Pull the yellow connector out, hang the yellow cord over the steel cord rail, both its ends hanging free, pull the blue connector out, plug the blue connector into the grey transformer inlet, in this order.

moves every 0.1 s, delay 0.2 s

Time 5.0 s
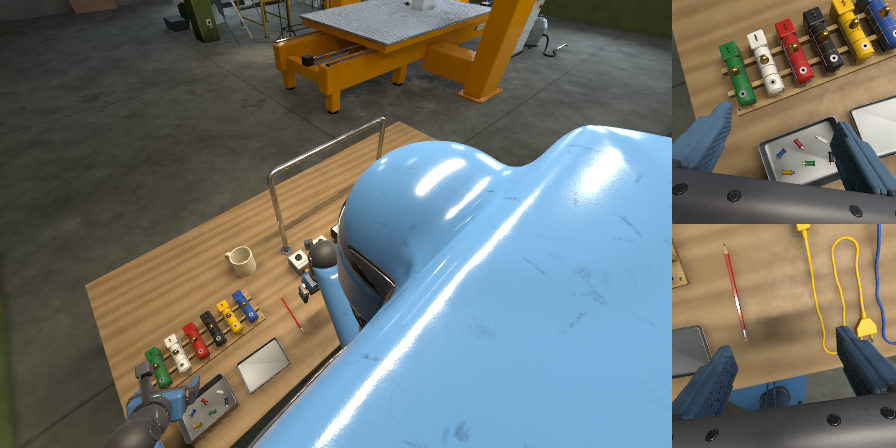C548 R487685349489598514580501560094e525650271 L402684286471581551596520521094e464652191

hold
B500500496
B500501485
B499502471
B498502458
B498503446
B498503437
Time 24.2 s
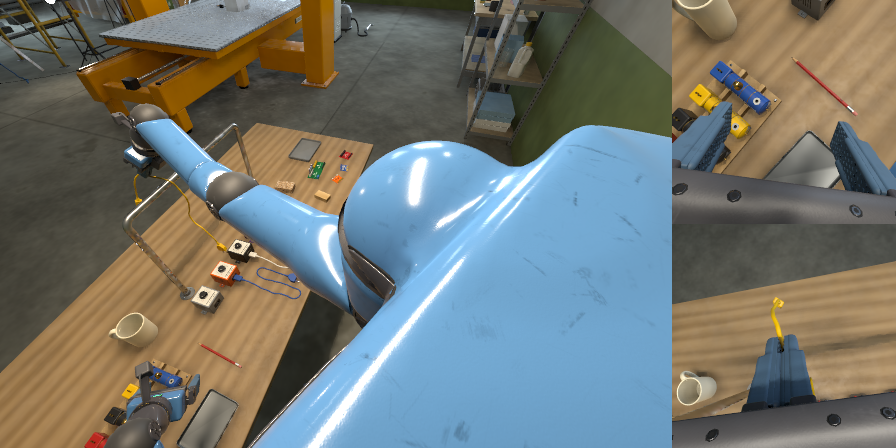C548 R360622409442579519532500595004e453584345 L402684286472581551596520521094e464652191

hold
hold
R500500500500500500520
hold
hold
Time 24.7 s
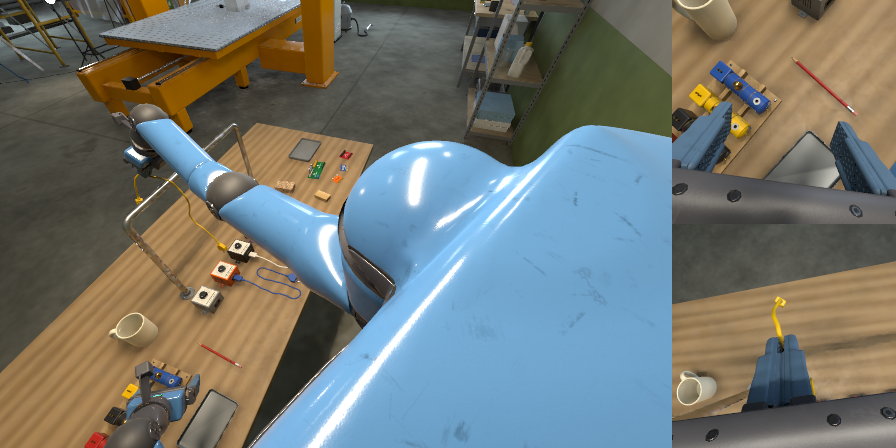C548 R360622409442579519532500595004e453584345 L402684286472581551596520521094e464652191

hold
hold
hold
hold
hold
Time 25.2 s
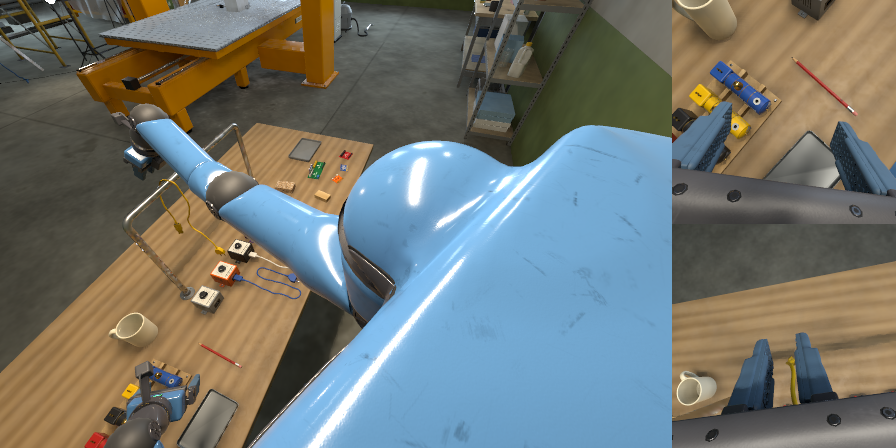C548 R360622409442579519532500595024e453584345 L402684286472581551596520521094e464652191

hold
hold
R507492498
R516485495
R526479491
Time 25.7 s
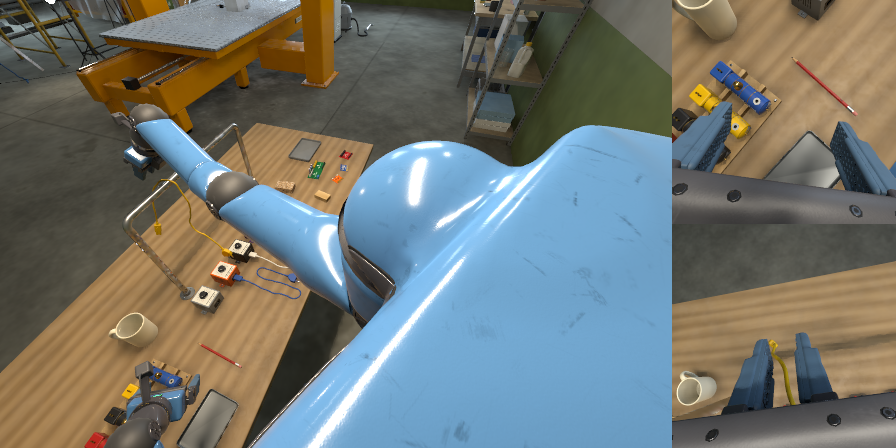C548 R362620409442579519532500595024e454586344 L402684286472581551596520521094e465652191

R534477487499500499516
R542484481
R546495477
R547503475
R547508474499500498500
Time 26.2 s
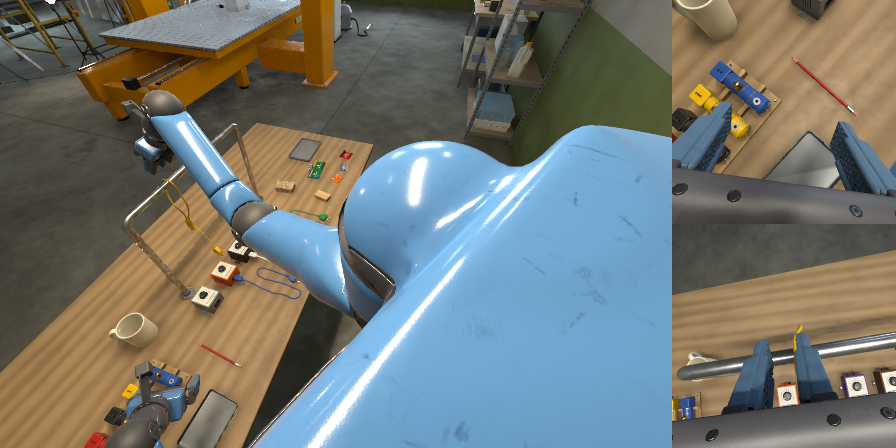C548 R381612401443580519532500595024e463607341 L402684286472581551596520521094e464652191

R546517475
R542525476499499498500
R533537479499499497500
R523546484498500496500
R512552489498500496500
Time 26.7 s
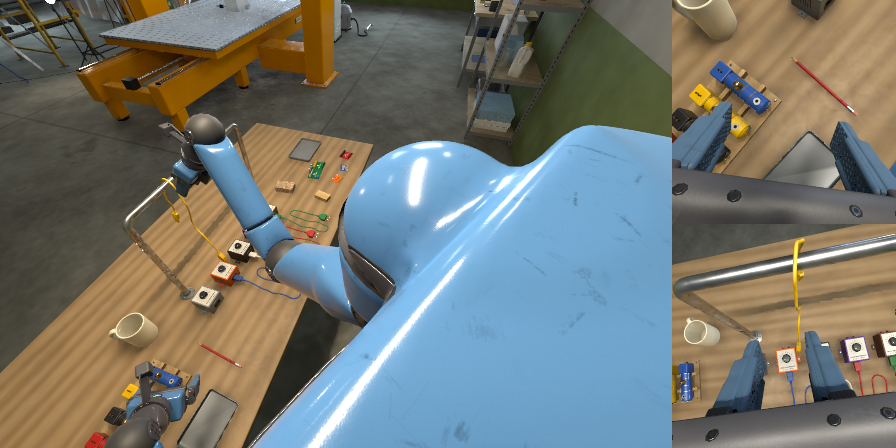C548 R404623388445581519532499595040e477627332 L402684286472581551596520521094e464652191

R505555493499500497500
R501556495499500497500
R500556495499500497500
R501555495499500497500
R501555495499500497500
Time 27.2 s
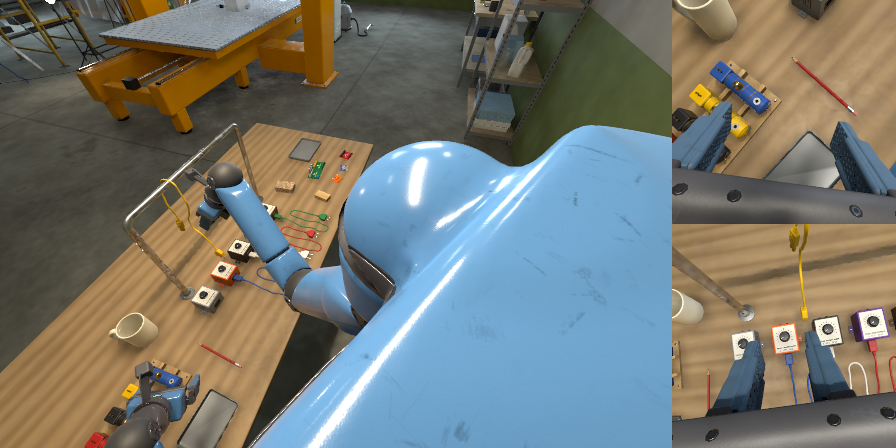C548 R407653384450585517532500595040e486638321 L402684286472581551596520521094e465652191

R500554496499500497500
R500555496499500497500
R500555495499500497500
R500554495
R500552496500500498500
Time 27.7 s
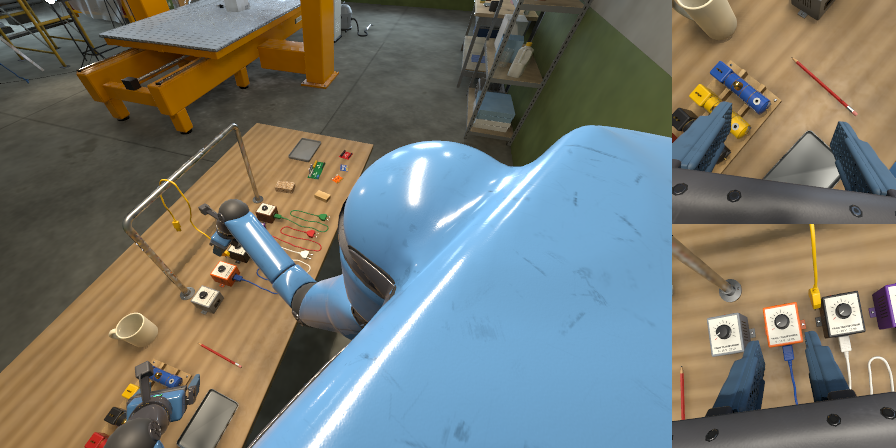C548 R407684382455588515532500595040e489641316 L402684286471581551596520521094e464652191

R501548496499500497500
R501537497
R500524498500500499500
R500511499
hold
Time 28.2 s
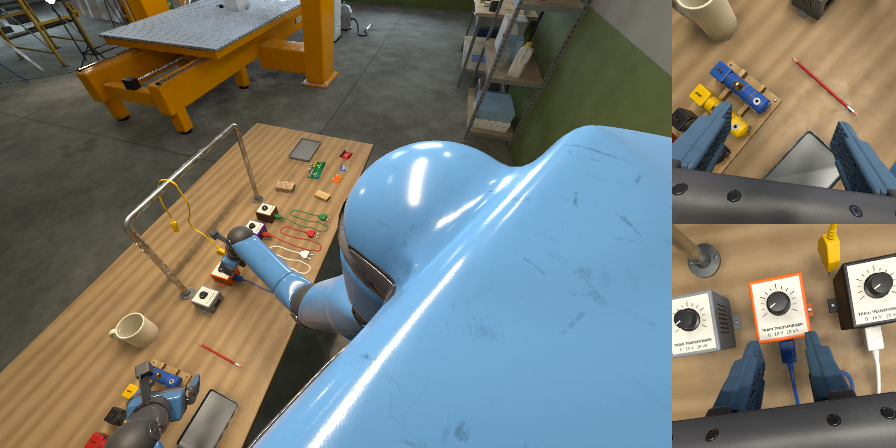C548 R407706380458590513531500595040e488641316 L402684286472581551596520521094e464652191

hold
hold
R500500500
hold
hold
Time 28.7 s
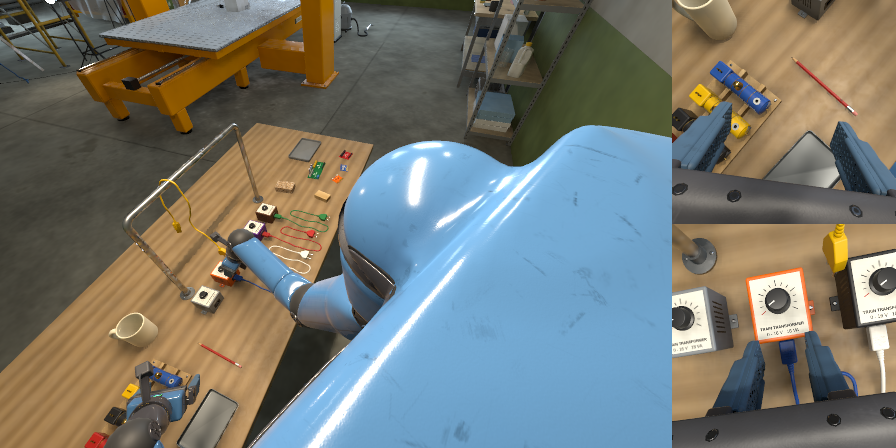C548 R407707380459590514531500595040e487640317 L402684286472581551596520521094e464652191

hold
hold
hold
hold
R502506499
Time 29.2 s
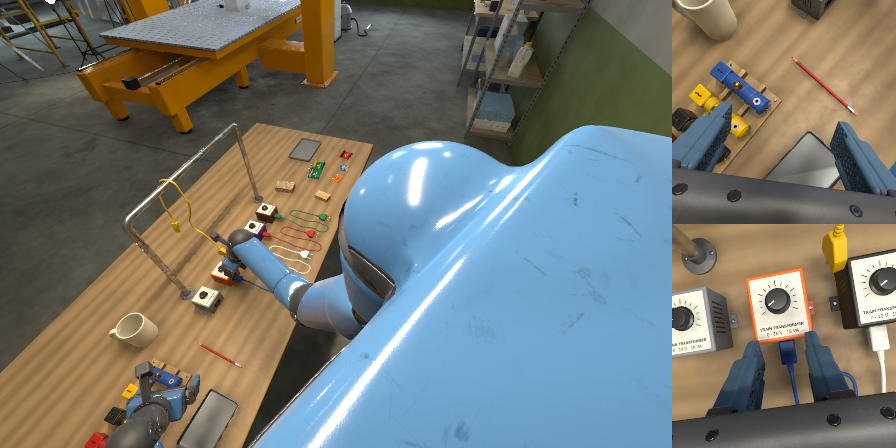C548 R407707380459590514531500595040e487640317 L402684286472581551596520521094e464652191

R504514498
R506521498
R507525498
R505524498
R502520499
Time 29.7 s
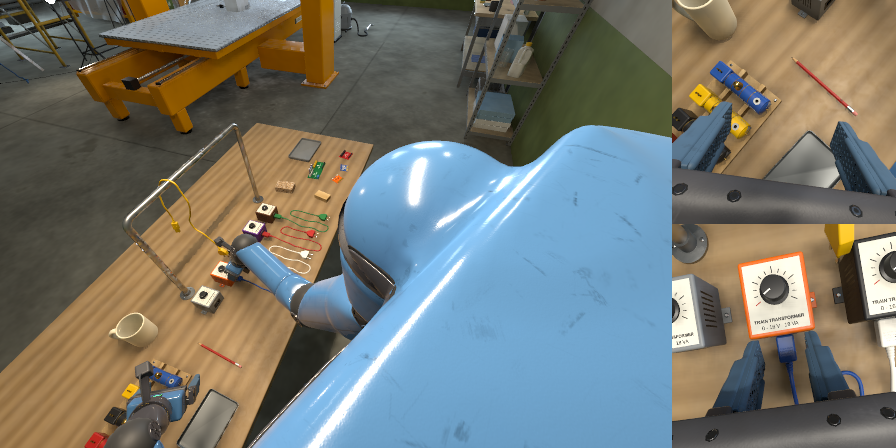C548 R409716379459590513531500595040e488640317 L402684286472581551596520521094e464652191

R500515500
R500512500
R500506500
R500502500
hold
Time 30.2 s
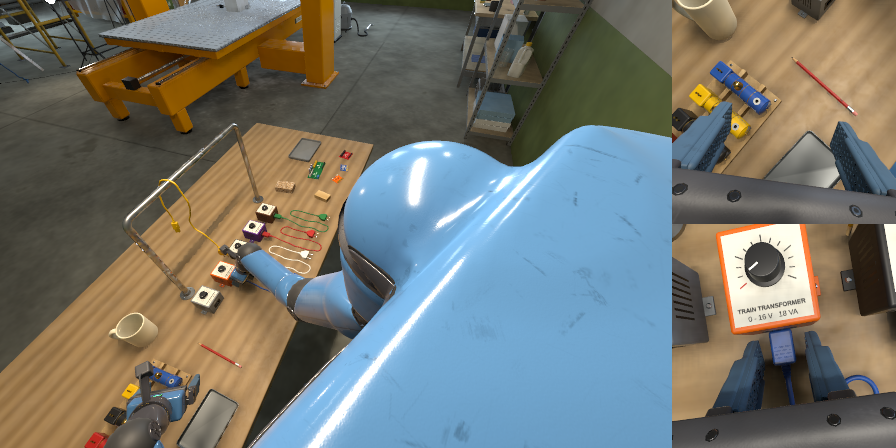C548 R410724379459590514531500595040e486639319 L402684286472581551596520521094e464652191

R500499500500500500460
hold
hold
hold
hold
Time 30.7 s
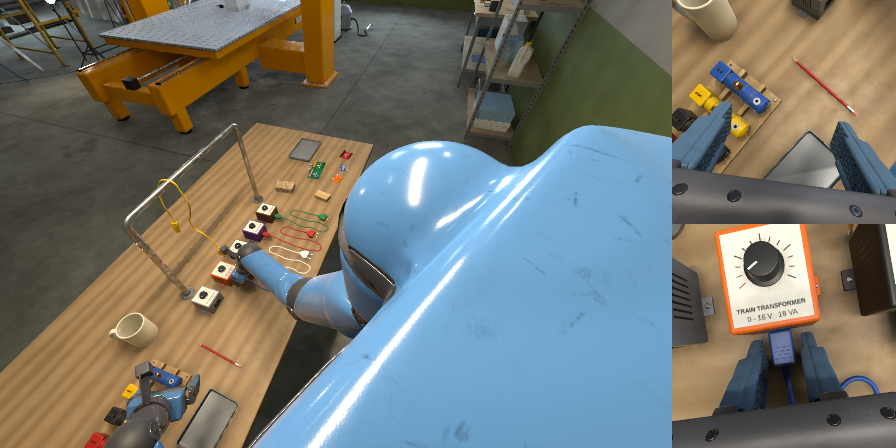C548 R409724379459590514531500595026e485639319 L402684286472581551596520521094e464652191

hold
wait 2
R507500498
R513500496
R519500493
R522500490
